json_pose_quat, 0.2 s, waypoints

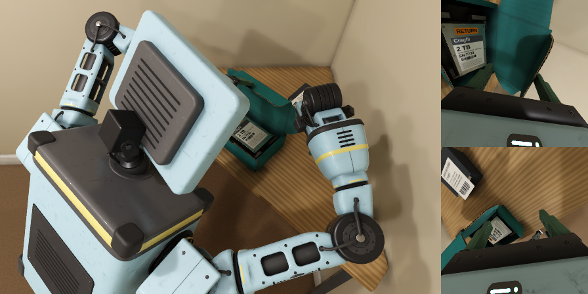R 580 -190 202, 20 11 -97, -48 -86 -19, 100. L 558 37 216, 79 -23 -56, 58 -1 82, 86. Base. Camera 26 -382 945, 40 39 -83, 69 -73 -1
{"right": {"position": [0.580, -0.190, 0.202], "rotation": [0.077, -0.960, 0.258, -0.082], "gripper": 0.100}, "left": {"position": [0.558, 0.037, 0.216], "rotation": [0.392, 0.665, 0.583, 0.253], "gripper": 0.086}, "base": [0.000, 0.000, 0.000]}

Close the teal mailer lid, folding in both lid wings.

{"right": {"position": [0.599, -0.192, 0.210], "rotation": [0.096, -0.934, 0.327, -0.108]}, "left": {"position": [0.561, 0.061, 0.240], "rotation": [0.363, 0.675, 0.603, 0.223], "gripper": 0.100}}
